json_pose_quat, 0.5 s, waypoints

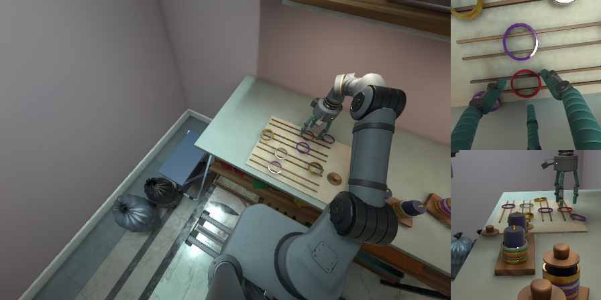R 669 63 56, -1 -1 -100, -58 82 0, 76. Base. Camera -2 201 789, 43 24 -87, 49 -87 0
{"arm": {"position": [0.669, 0.063, 0.056], "rotation": [0.006, 0.304, -0.953, 0.002], "gripper": 0.076}, "base": [0.000, 0.000, 0.000]}

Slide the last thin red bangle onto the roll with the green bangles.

{"arm": {"position": [0.672, 0.063, 0.030], "rotation": [-0.001, 0.304, -0.953, 0.001]}}
